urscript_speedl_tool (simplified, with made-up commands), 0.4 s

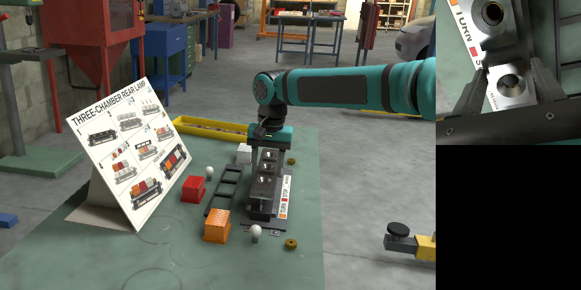R 143 461 931, 0 100 0, -98 0 22, 55. Camera 546, 1 39 92, 100 -3 0

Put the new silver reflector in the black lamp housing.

speedl(in_tool([0.000, 0.000, 0.017, 0.00, 0.00, 0.00]), a=5)
rq_move(150)
